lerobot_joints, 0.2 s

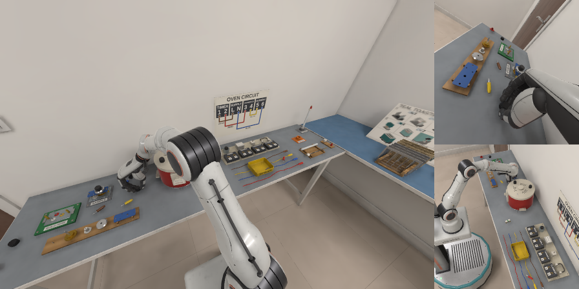R joints -20 32 89 30 54 -100, 622 338 25, -1 -1 -100, 21 98 -1, 17, tips 20 47 176, 34 84 177, 9 86 179, -15 61 80, -31 60 72. Torso joints 384. Camera 22 125 682, 73 -30 -61, -38 -92 0
{"j1.pos": -20.1, "j2.pos": 32.5, "j3.pos": 89.2, "j4.pos": 29.8, "j5.pos": 54.3, "j6.pos": -99.6, "grip.pos": 13, "thumb_x.pos": 20.4, "thumb_y.pos": 46.6, "thumb_z.pos": 175.9, "index_x.pos": 33.8, "index_y.pos": 84.2, "index_z.pos": 177.4, "middle_x.pos": 8.7, "middle_y.pos": 85.7, "middle_z.pos": 178.5, "ring_x.pos": -14.6, "ring_y.pos": 60.8, "ring_z.pos": 79.6, "little_x.pos": -31.1, "little_y.pos": 59.5, "little_z.pos": 72.2, "t1.pos": 384.4}

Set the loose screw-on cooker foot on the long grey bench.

{"j1.pos": -20.1, "j2.pos": 32.4, "j3.pos": 89.5, "j4.pos": 30.2, "j5.pos": 53.9, "j6.pos": -100.1, "grip.pos": 2, "thumb_x.pos": 21.1, "thumb_y.pos": 61.4, "thumb_z.pos": 171.3, "index_x.pos": 32.5, "index_y.pos": 77.6, "index_z.pos": 175.2, "middle_x.pos": 8.5, "middle_y.pos": 77.7, "middle_z.pos": 175.1, "ring_x.pos": -15.0, "ring_y.pos": 61.3, "ring_z.pos": 79.3, "little_x.pos": -30.2, "little_y.pos": 59.1, "little_z.pos": 72.1, "t1.pos": 384.4}
